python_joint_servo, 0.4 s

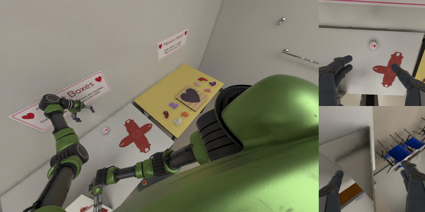R joints -69 17 64 7 -46 -105, 195 363 938, -54 54 -65, -84 -23 50, 126, tips 0 -75 145, 12 74 147, -12 74 147. L joints 7 41 63 40 -97 103, 709 235 1118, 0 0 -100, 23 -97 0, 88, tips 0 53 146, 12 -52 147, -12 -52 147. Torso joints 816. Base. Camera 96 -33 1811, 49 -29 -82, -51 -86 0
right.servo_j([-1.199, 0.293, 1.118, 0.121, -0.796, -1.840])
right.gripper.move(0.126)
right.move_thumb(0.000, -0.075, 0.145)
right.move_index(0.012, 0.074, 0.147)
right.move_middle(-0.012, 0.074, 0.147)
left.servo_j([0.131, 0.710, 1.102, 0.696, -1.689, 1.798])
left.gripper.move(0.088)
left.move_thumb(0.000, 0.053, 0.146)
left.move_index(0.012, -0.052, 0.147)
left.move_middle(-0.012, -0.052, 0.147)
torso.move(0.816)
base.move(0.000, 0.000, 0.000)

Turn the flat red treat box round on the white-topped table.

right.servo_j([-1.014, 0.115, 1.530, 0.082, -1.043, -2.050])
right.move_index(0.012, 0.074, 0.146)
right.move_middle(-0.012, 0.074, 0.146)
left.servo_j([0.132, 0.710, 1.103, 0.697, -1.690, 1.798])
left.move_thumb(0.000, 0.053, 0.145)
left.move_index(0.012, -0.052, 0.146)
left.move_middle(-0.012, -0.052, 0.146)
